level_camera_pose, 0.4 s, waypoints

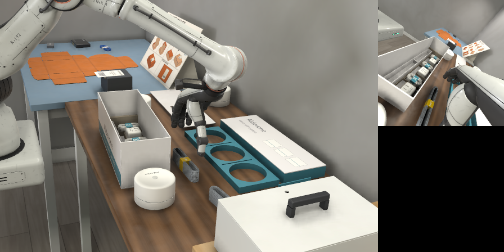R 23 550 1155, -5 100 -2, -36 0 93, 136, tips 21 -29 166, 30 163 168, 6 163 169, -18 164 164, -40 159 137. Base. Camera 655, 2 41 91, 100 -5 0
R506638539495600498464500593136t500500500i500500500m500500500r500500500l500500500 B500500500

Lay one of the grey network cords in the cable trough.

R505650538494600498465500594136l500501500
